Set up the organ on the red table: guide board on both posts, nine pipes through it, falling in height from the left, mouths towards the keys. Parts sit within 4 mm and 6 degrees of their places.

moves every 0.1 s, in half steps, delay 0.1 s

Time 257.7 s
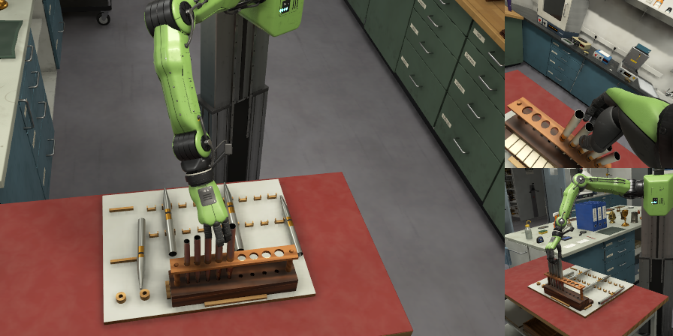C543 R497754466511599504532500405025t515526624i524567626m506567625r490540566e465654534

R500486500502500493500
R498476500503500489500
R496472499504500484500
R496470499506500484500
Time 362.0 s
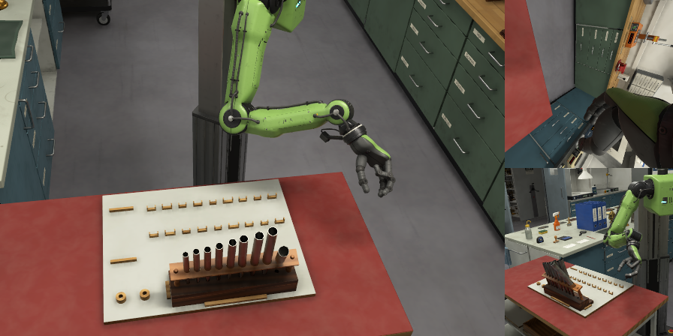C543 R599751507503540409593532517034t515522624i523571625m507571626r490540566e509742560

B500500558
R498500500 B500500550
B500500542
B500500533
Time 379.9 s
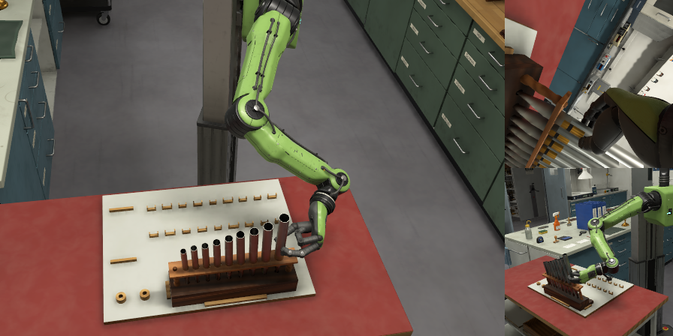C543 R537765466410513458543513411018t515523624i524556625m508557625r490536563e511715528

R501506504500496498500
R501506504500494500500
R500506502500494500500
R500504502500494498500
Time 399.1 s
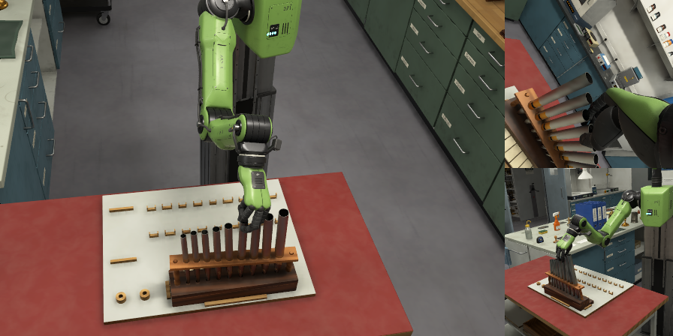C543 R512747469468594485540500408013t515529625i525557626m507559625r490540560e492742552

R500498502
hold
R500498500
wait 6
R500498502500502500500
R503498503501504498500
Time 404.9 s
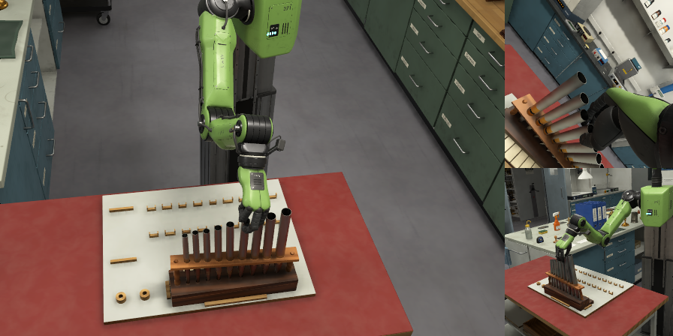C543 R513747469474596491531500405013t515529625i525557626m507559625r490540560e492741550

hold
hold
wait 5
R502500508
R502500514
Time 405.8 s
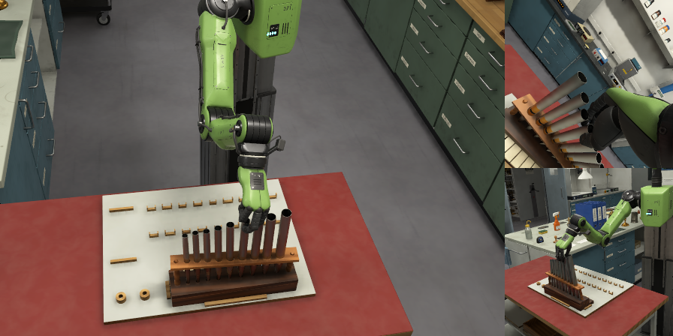C543 R513747469474596491531500405013t515529625i525557626m507559625r490540560e492741550

R500500515
R499498511
R500498506
hold
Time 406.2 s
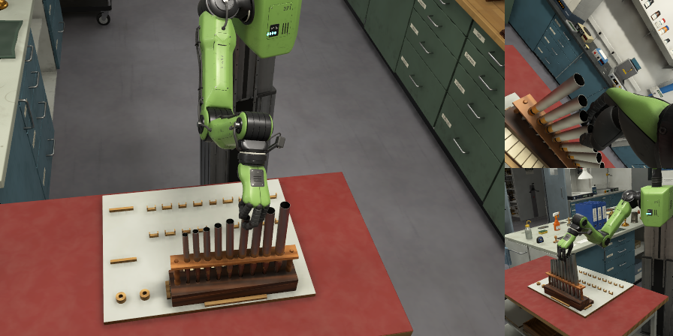C543 R513747471474596491531499405013t515529625i525557626m507559625r490540560e492742552

R501500498
R502500493
R504500491502500500500
R502500491
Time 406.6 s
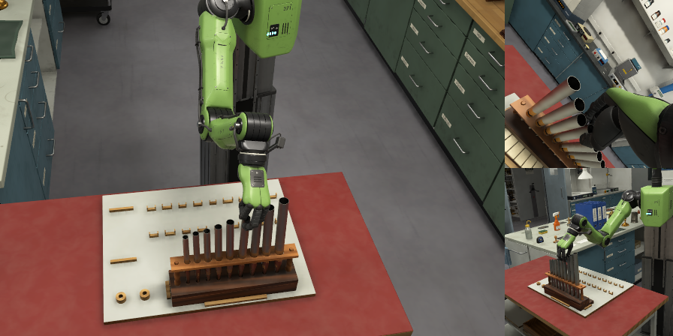C543 R513747470474596491531500405013t515529625i525557626m507559625r490540560e492742551

R502498493
R501498496
R501498496
hold
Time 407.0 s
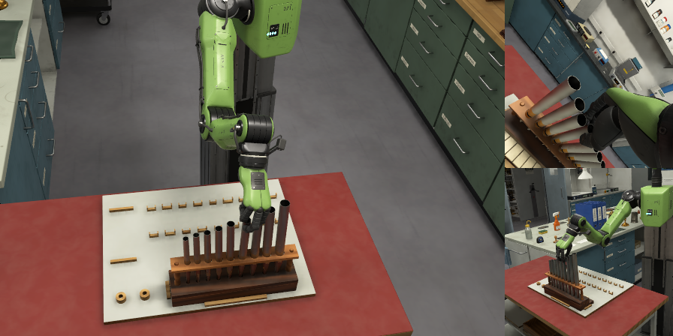C543 R514747469474596492531500405013t515529625i525557626m507559625r490540560e493741550

hold
hold
hold
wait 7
R505500497500500498500
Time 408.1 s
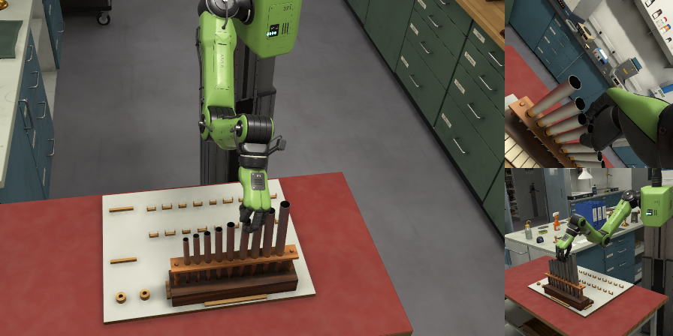C543 R514747469474596492531500405013t515529625i525557626m507559625r490540560e493740550

R511500493
R513498493501500498500
R511498493501500498500
hold
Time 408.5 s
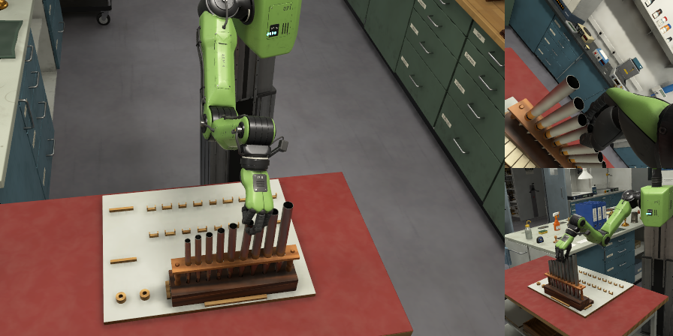C543 R515747468475597492531500405013t515529625i525556626m507559625r490540560e494740550

hold
R499500502
R495500505498500500500
R491500506499500502500
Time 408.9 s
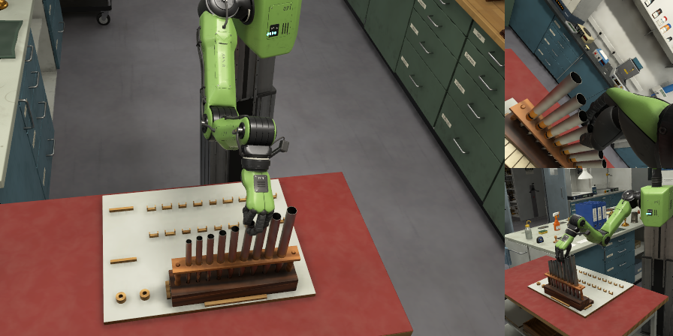C543 R516747467476597492531500405013t515529625i525556626m507559625r490540560e495739549

R491498506
R495498503
R497500503
R497500503500500502500
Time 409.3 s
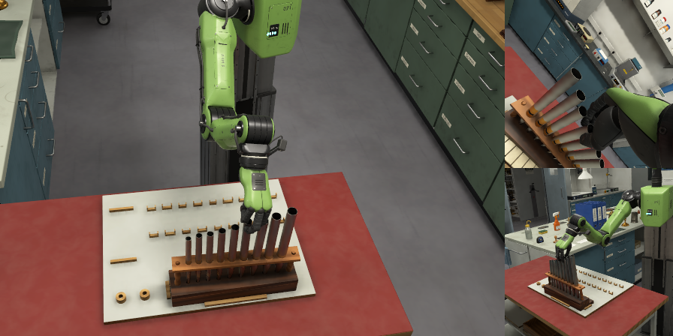C543 R514747468475596492531500405013t515529625i525556626m507559625r490540560e493740550

hold
hold
hold
hold
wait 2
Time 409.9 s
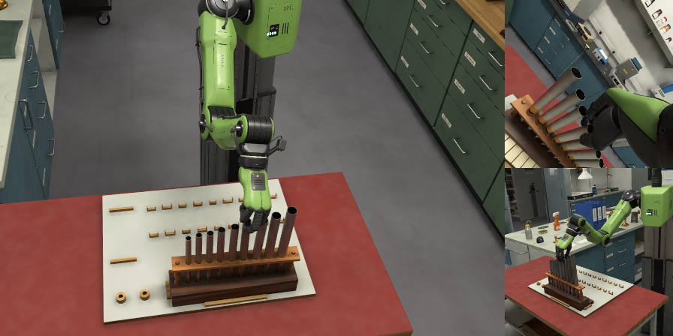C543 R514747468474596492531500405013t515529625i525556626m507559625r490540560e493740550

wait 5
R494500501499500502500
R490500502
R490500502
R497498503
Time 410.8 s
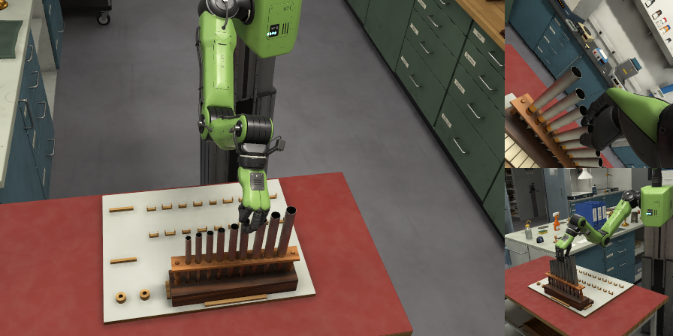C543 R513747469473596491531500405013t515529625i525556626m507559625r490540560e492741550

hold
hold
hold
hold
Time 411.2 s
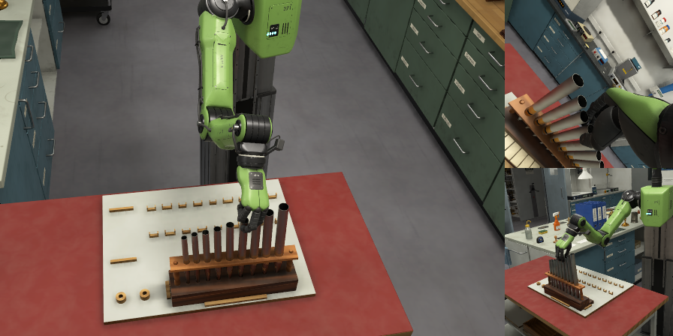C543 R512747469473596491531500405013t515529625i525556626m507559625r490540560e492741550

hold
hold
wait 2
R505500497
R509500494
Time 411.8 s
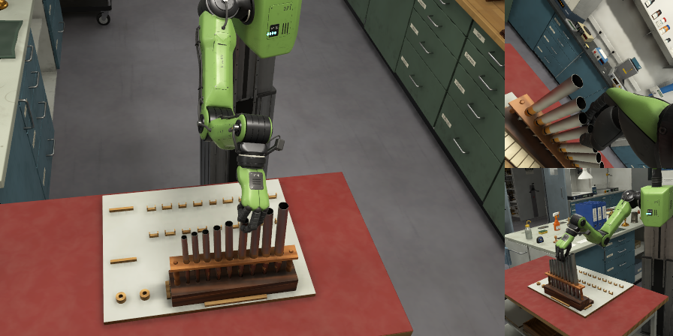C543 R512747469473596491531500405013t515529625i525556626m507559625r490540560e492741550

R507498494500500498500
hold
R500500500500500500500
hold
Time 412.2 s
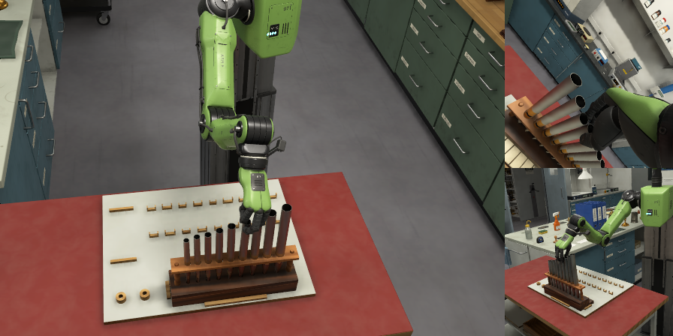C543 R514747468474596491531500405013t515529625i525556626m507559625r490540560e493740550

hold
hold
hold
hold
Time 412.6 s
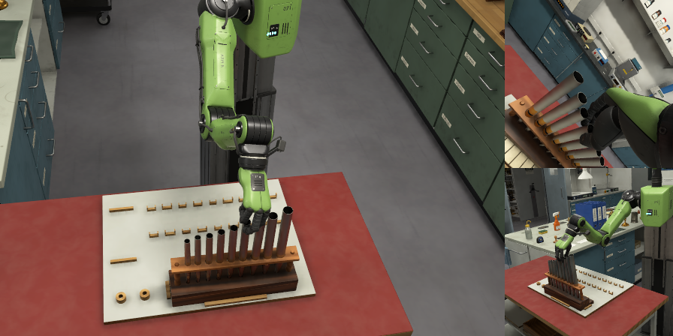C543 R514747468474596491531500405013t515529625i525556626m507559625r490540560e493740550

hold
hold
hold
hold
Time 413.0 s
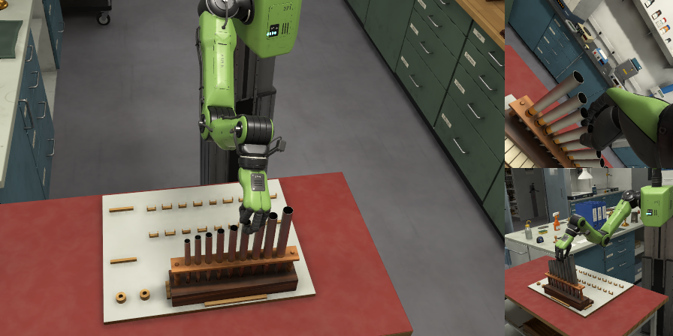C543 R514747468474596491531500405013t515529625i525556626m507559625r490540560e493740550

R500498502
R499498502
R499498504
R499500504
R499500502
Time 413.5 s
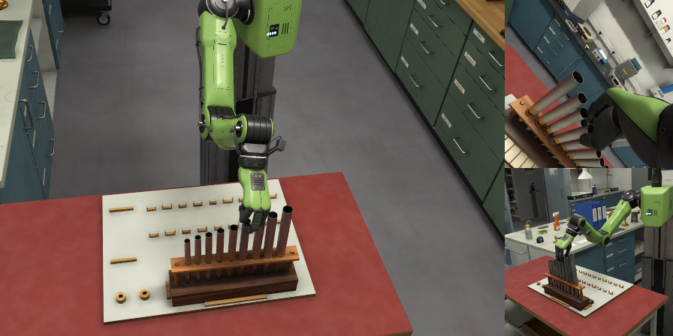C543 R513747468474596491531500405013t515529625i525556626m507559625r490540560e493740550

R499498502
hold
hold
hold
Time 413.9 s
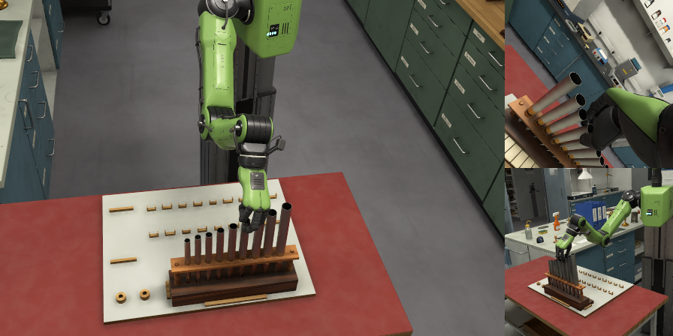C543 R513747469474596491531500405013t515529625i525556626m507559625r490540560e493741550

hold
hold
hold
hold
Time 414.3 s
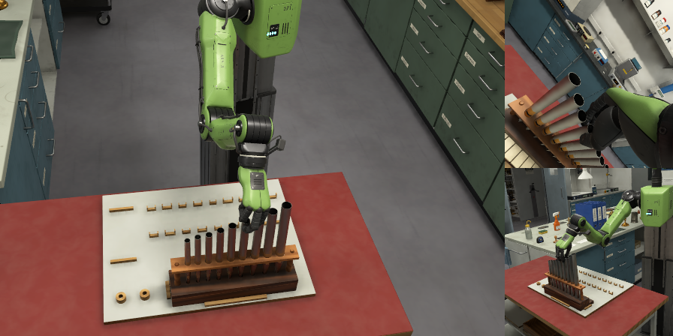C543 R513747469474596491531500405013t515529625i525556626m507559625r490540560e493741550

hold
hold
hold
hold
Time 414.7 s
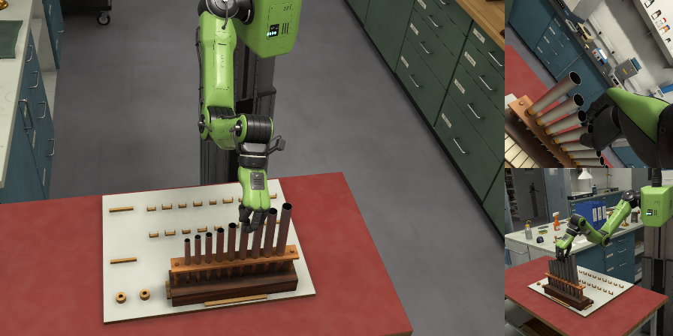C543 R513747469474596491531500405013t515529625i525556626m507559625r490540560e493741550

R500500500t500504499i499498499m500498499
Rt500501500i500499500m500499500
Rt500498500i500502500m500502500
Rt500497500i500503500m500503500
Rt500496500i500504500m500504500
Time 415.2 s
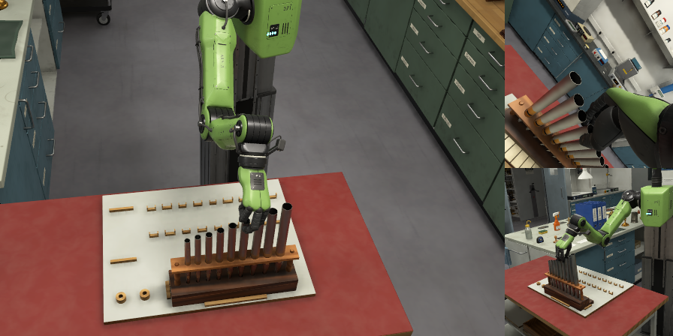C543 R513747469474596491531500405015t514528625i525557626m507560626r490540560e493741550

Rt500494500i500511500m500508500r500500502
Rt501498500r500500504
Ri499506500r500500505
Rt500502499i499502500
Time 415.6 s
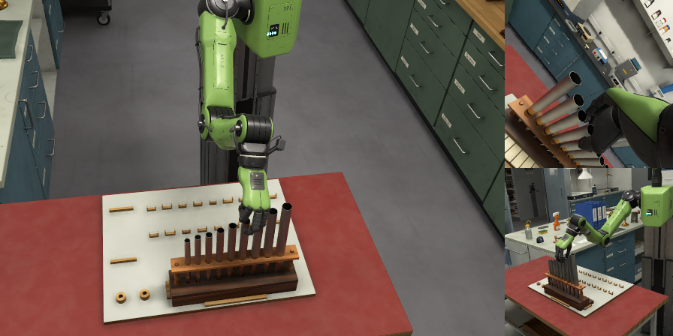C543 R513747469474596491531500405029t515523625i525567626m507567625r490540562e493741550

Rm499500500r500500502
Rr500500501
Rr500500501
R499496502
R497486505
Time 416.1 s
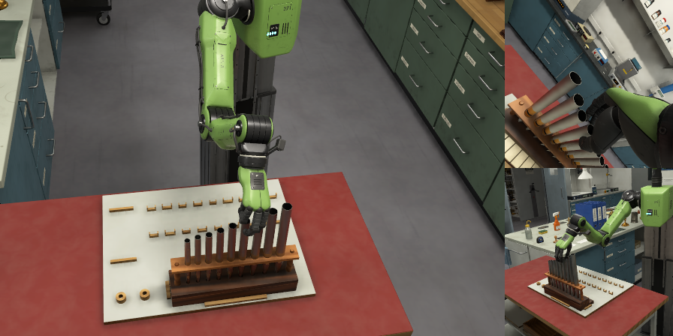C543 R513747469474596491531500405029t515525624i524569626m506568625r490540566e493741550

R497472505500500502500
R499460502
R502460500501504496500
R510468498501512487500
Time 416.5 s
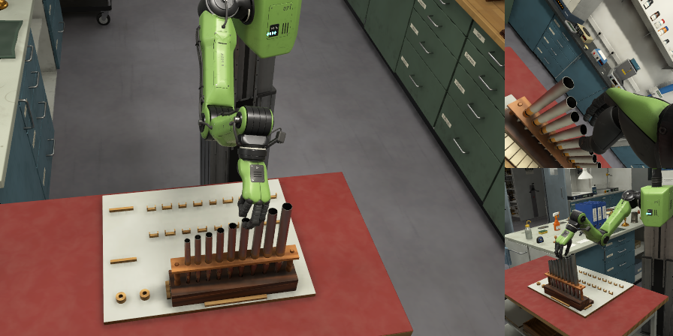C543 R513742469473596491531500405029t515525624i524569626m506568625r490540566e493739549

R515478500501520481500
R519484501503524479500
R519492503503524479500
R519498503503522481500
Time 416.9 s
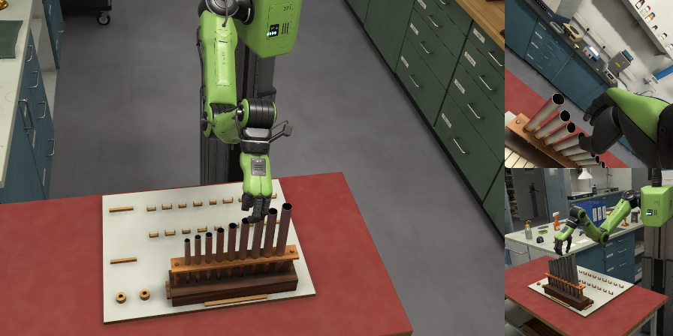C543 R516736469486599496517498401029t515525624i524569626m506568625r490540566e495735547

R516504504504518484500
R513508503505512488500
R509508502502508493500
hold
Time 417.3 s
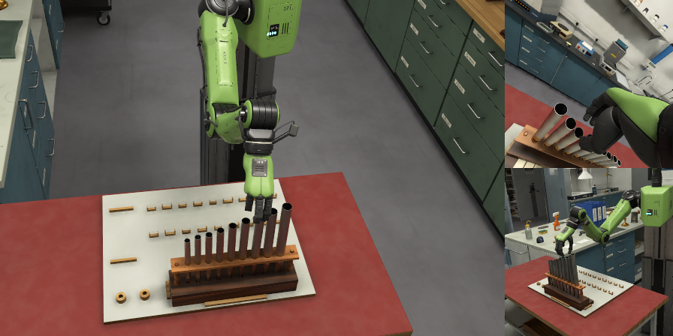C543 R520737470496600500505500400029t515525624i524569626m506568625r490540566e497735546

hold
R500500502500500500500
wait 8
R502510501
R505522505
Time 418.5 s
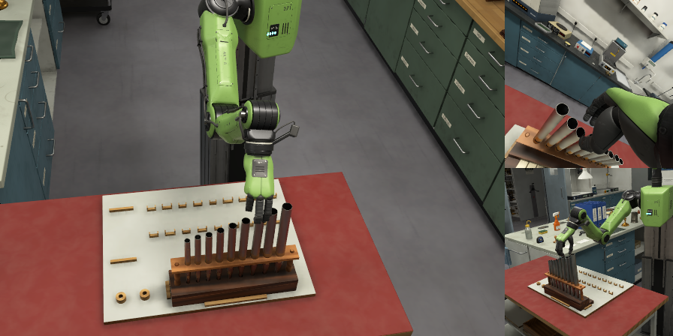C543 R520738470496600500504500400029t515525624i524569626m506568625r490540566e497735547

R505528505
R502528501
R500524500
R500518500
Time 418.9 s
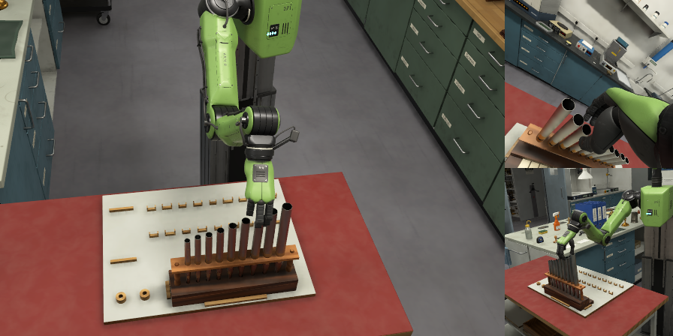C543 R521742471497600500504500400029t515525624i524569626m506568625r490540566e496738549

hold
hold
hold
Rt500504500i500494500m500495500
R500500500
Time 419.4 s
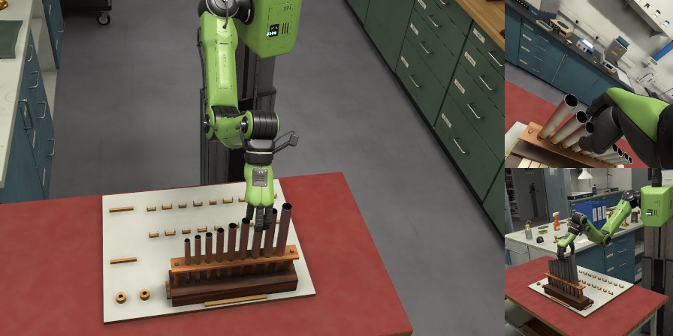C543 R521745471497600500504500400029t515525624i524569626m506568625r490540566e496739550

Rt500504500i500494500m500495500
Rt500504500i500494500m500495500
Rt500504500i500494500m500495500
Rt500499500i500493499m500494499
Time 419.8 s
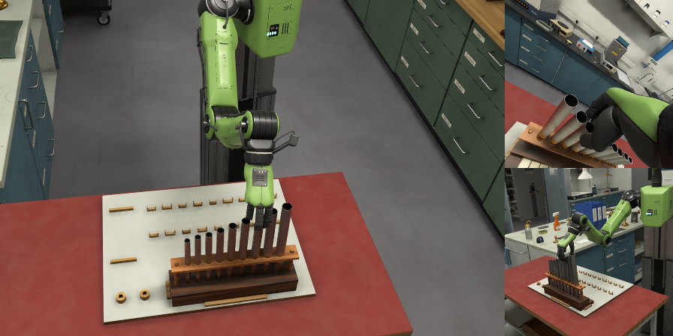C543 R521745471497600500504500400018t515529624i524562626m506562626r490540566e496739550

Rt501503499i499498499m500499499
Rt501509498i499498499m500498499r500500498
Rt501512497i499498499m500499499r500500497
Ri499495499m500497499
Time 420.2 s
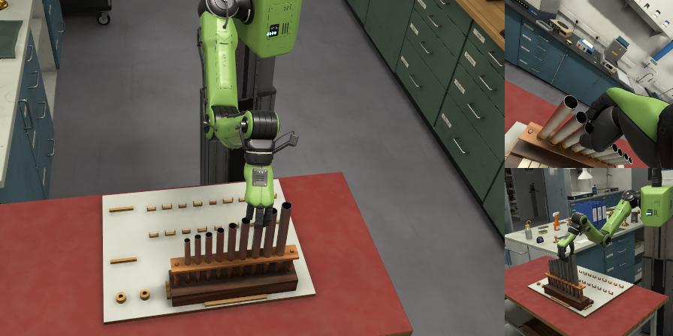C543 R521745471497600500504500400016t515529624i524559626m506560625r490540565e496739550

Rt501509498i499494498m500496498r500500497
Rr500500497
hold
Rr500501497
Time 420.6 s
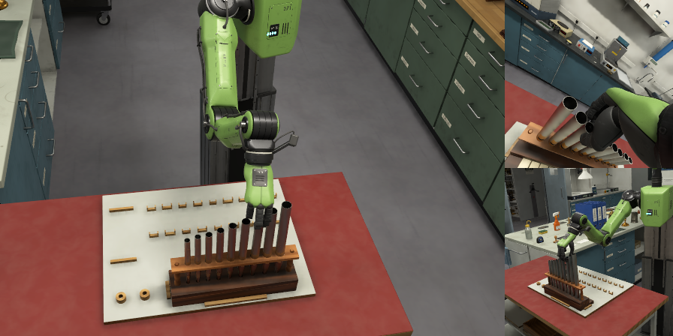C543 R521745471497600500504500400014t515530624i524559626m506560625r490540561e496739550

hold
Rr500499500
Ri499496499r500499501
hold
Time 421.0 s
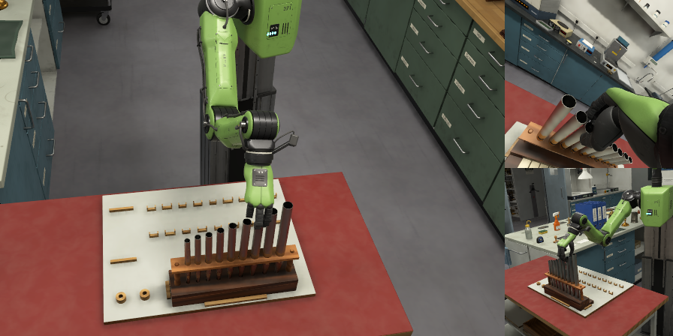C543 R521745471497600500504500400014t515530624i524559626m506560625r490541559e496739550

Rr500499501
hold
hold
Rr500499501
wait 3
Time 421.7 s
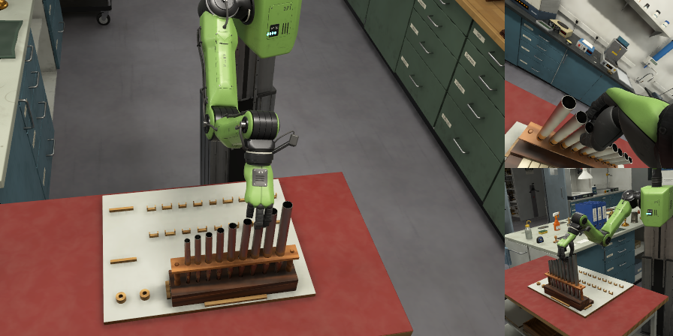C543 R521745471497600500504500400014t515530624i524560626m506560625r490538561e496739550

R500500502500498502500
R500500502501494504500
R502500500500490506500
R502500500498486509500
R500500500499482511500
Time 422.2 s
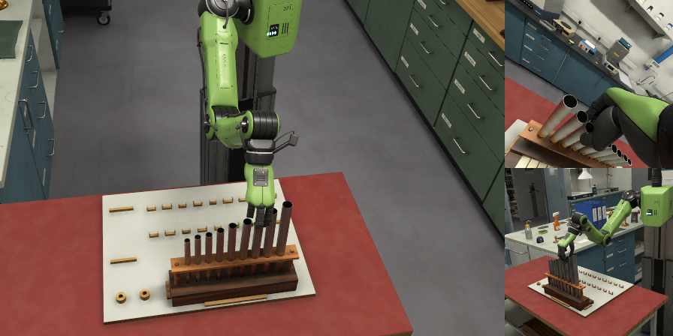C543 R521745471494600500508500400014t515530624i524560626m506560625r490538561e496739550

R500500500497480513500
R500500500497480513500
R502500501497480513500
R502500501497480513500
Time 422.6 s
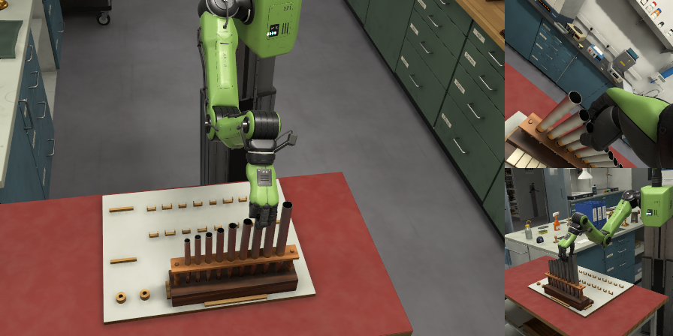C543 R521745471485599497521500402014t515530624i524560626m506560625r490538561e497740550

R500500502495480514500
R500500502495482512500
R500500502497484511500
R500500502498488509500
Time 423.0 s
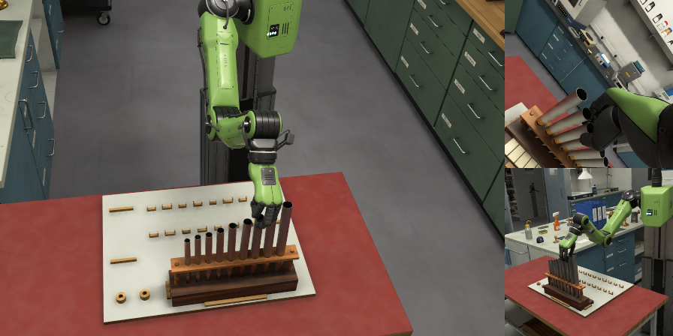C543 R521745471477597491535500406015t515530624i524560626m506560625r490538561e497741551

R500500500498490507500
R500500500497494505500
R500500502499496502500
R500500502499498502500
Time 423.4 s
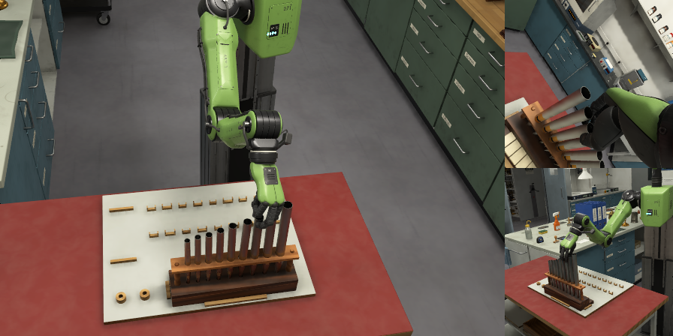C543 R521745471473595487542500409015t515530624i524560626m506560625r490538561e497741551

R500500500499498502500
hold
hold
hold
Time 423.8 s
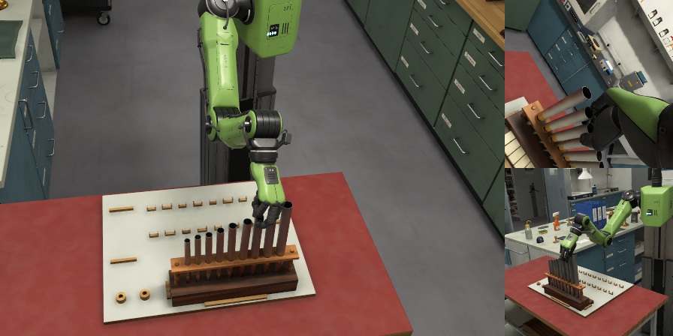C543 R521745471472595486544500410015t515530624i524560626m506560625r490538561e497741551

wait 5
Rt500505499i499497499m500498499
Rt500501500i500499500m500499500
Rt500499500i500501500m500501500
Rt500498500i500503500m500503500
Rt500496500i500504500m500504500
Rt500494500i500509500m500507500r500500501
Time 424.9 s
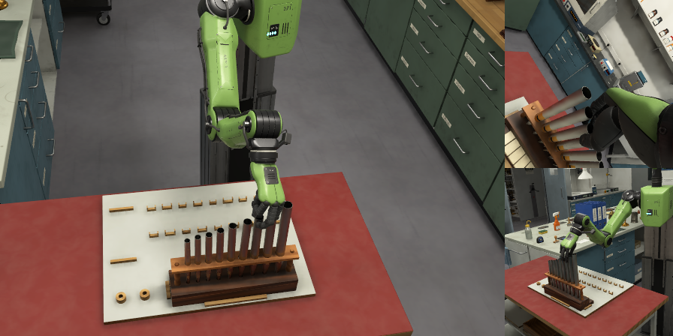C543 R521745471472595486544500410018t515528625i524562626m506562625r490538561e497741551

Rt500497500i500507500r500501503
Ri500504499r500501504
Rr500501503
Rr500501502
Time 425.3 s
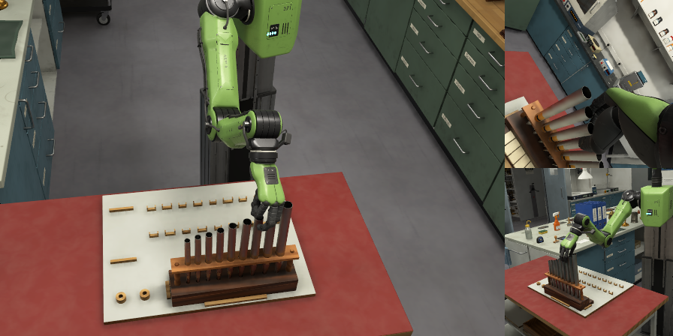C543 R520745471472595486544500410030t515524625i524569626m506568625r490539564e497741551

hold
hold
R500498502
R500492502
R500484500
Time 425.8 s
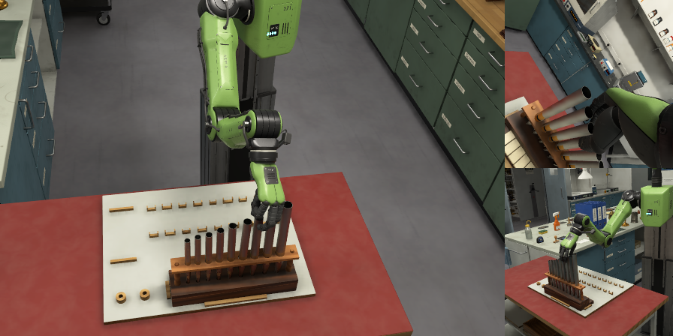C543 R520745471472595486544500410030t515524625i524569625m506569625r490540566e497741551

R500474500
R500470500
R500472500500498500500
R502480500
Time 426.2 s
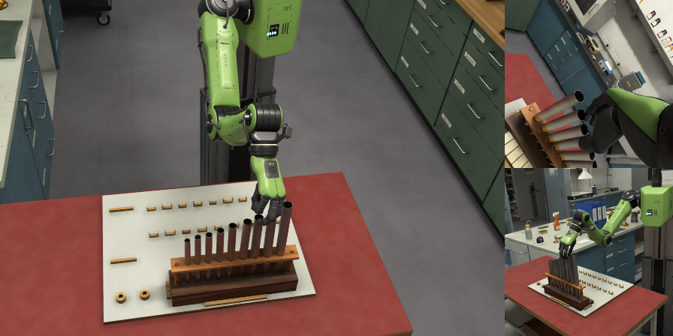C543 R520740471472595486544500410030t515524625i524569625m506569625r490540566e498739550

R500490500
R500496500500500500500
hold
hold
R489480513494498501500t500493500i500507500m500508500
